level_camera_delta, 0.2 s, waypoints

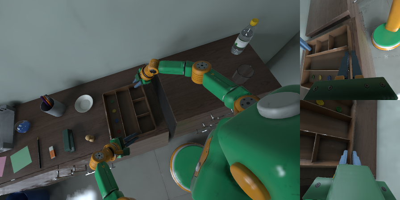R -164 756 412, -54 83 9, -29 -28 92, 16. L -152 750 112, 47 74 49, 27 41 -87, 8. Camera 784, -10 92 38, 99 10 0

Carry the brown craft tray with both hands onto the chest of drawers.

R500500499500500500496 L499499500501500500499
